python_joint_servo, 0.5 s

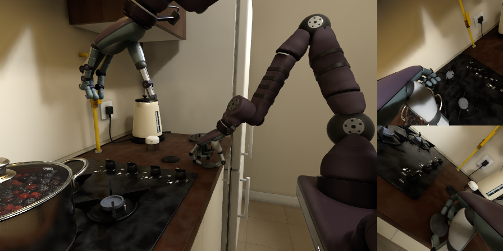R joints 10 11 2 145 -144 19 126, 491 -192 -7, -1 0 -100, 100 0 -1, 31, tips 15 9 124, 15 75 125, 6 35 80, -9 32 70, -22 32 63. L joints -25 10 -1 98 -41 50 39, 609 144 283, 0 0 -100, -100 0 0, 114, tips 15 24 137, 21 -109 141, 4 -109 141, -13 -110 136, -28 -111 118. Torso joints 500. Camera 336 550 314, 29 -93 -21, -95 -30 0
right.servo_j([0.182, 0.185, 0.037, 2.527, -2.506, 0.328, 2.197])
right.gripper.move(0.031)
right.move_thumb(0.015, 0.009, 0.124)
right.move_index(0.015, 0.075, 0.125)
right.move_middle(0.006, 0.035, 0.080)
right.move_ring(-0.009, 0.032, 0.070)
right.move_little(-0.022, 0.032, 0.063)
left.servo_j([-0.444, 0.180, -0.012, 1.709, -0.711, 0.871, 0.679])
left.gripper.move(0.114)
left.move_thumb(0.015, 0.024, 0.137)
left.move_index(0.021, -0.109, 0.141)
left.move_middle(0.004, -0.109, 0.141)
left.move_ring(-0.013, -0.110, 0.136)
left.move_little(-0.028, -0.111, 0.118)
torso.move(0.500)

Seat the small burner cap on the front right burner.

right.servo_j([0.203, 0.198, 0.048, 2.525, -2.554, 0.338, 2.235])
right.gripper.move(0.013)
right.move_thumb(0.016, 0.017, 0.121)
right.move_index(0.016, 0.068, 0.123)
right.move_middle(0.006, 0.035, 0.076)
right.move_ring(-0.009, 0.032, 0.066)
right.move_little(-0.022, 0.032, 0.060)
